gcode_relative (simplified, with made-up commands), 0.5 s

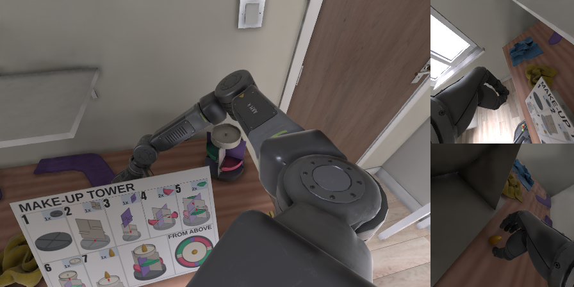R 474 -158 54, -1 0 -100, 47 88 0, 51, tips 15 14 125, 21 79 125, 4 79 125, -12 81 122, -27 82 109. L 412 74 383, 0 0 -100, -52 -85 0, 0, tips 13 -40 123, 23 -47 124, 7 -50 125, -10 -41 61, -21 -40 55. Base. Head -52 45. Camera 45 -65 674, 43 -56 -71, -79 -61 1

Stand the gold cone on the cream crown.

T1 G91 G1 X0.5 Y0.3 Z-27.0 A0.0 B0.0 C0.0 S34.7
T1 M100 (thumb) 0.2 6.1 0.0
T1 M100 (index) -0.1 -9.0 0.0
T1 M100 (middle) 0.1 -9.1 0.0
T1 M100 (ring) 0.0 -9.1 0.1
T1 M100 (little) 0.0 -7.3 0.1
T2 G91 G1 X0.0 Y0.0 Z0.0 A0.0 B0.0 C0.0 S0.1
